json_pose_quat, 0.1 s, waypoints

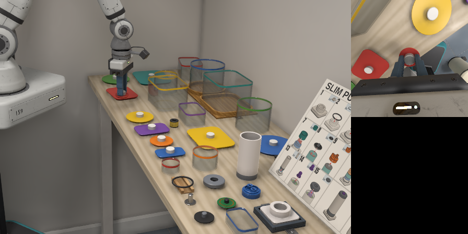R 321 299 72, 0 0 -100, 26 -97 0, 24. Base. Camera 1300 -1060 671, -45 81 -38, 87 50 4
{"arm": {"position": [0.321, 0.299, 0.072], "rotation": [0.000, 0.991, 0.131, 0.001], "gripper": 0.024}, "base": [0.000, 0.000, 0.000]}

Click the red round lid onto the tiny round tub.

{"arm": {"position": [0.337, 0.289, 0.086], "rotation": [0.004, 0.991, 0.130, -0.001], "gripper": 0.000}}
